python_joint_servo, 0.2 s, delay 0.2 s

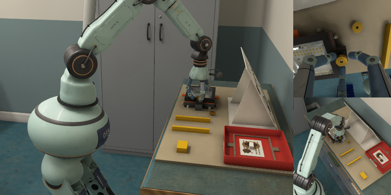R joints -31 33 99 -5 42 165, 435 269 74, 1 1 -100, -65 -76 -2, 35, tips 0 -24 145, 23 12 146, -22 14 146. Torso joints 287. Base. Camera 509 -1284 617, -19 92 -33, 98 20 1
arm.servo_j([-0.540, 0.567, 1.719, -0.092, 0.733, 2.887])
arm.gripper.move(0.035)
arm.move_thumb(0.000, -0.024, 0.145)
arm.move_index(0.023, 0.012, 0.146)
arm.move_middle(-0.022, 0.014, 0.146)
torso.move(0.287)
base.move(0.000, 0.000, 0.000)

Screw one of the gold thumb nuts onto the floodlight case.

arm.servo_j([-0.543, 0.573, 1.712, -0.101, 0.742, 2.294])
arm.gripper.move(0.040)
arm.move_thumb(0.000, -0.032, 0.148)
arm.move_index(0.023, 0.013, 0.146)
arm.move_middle(-0.023, 0.014, 0.146)
